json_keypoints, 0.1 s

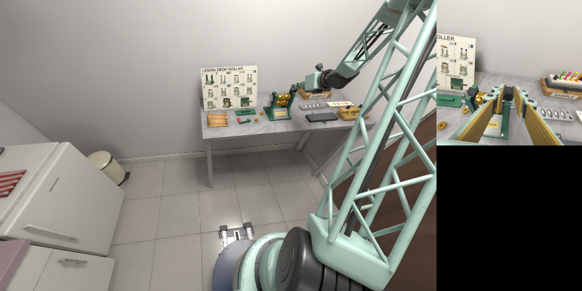R 934 -427 226, 81 0 -59, 0 -100 0, 29. Base. Camera 57 200 741, 64 -8 -76, -12 -99 0
{"arm": {"points": [837.3, -427.5, 297.3, 934.0, -402.4, 226.4, 934.1, -451.5, 226.3]}, "base": [0.0, 0.0, 0.000]}

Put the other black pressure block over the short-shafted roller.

{"arm": {"points": [836.4, -427.2, 279.5, 933.0, -407.1, 208.4, 933.1, -446.5, 208.3]}, "base": [-0.2, 0.0, 0.000]}
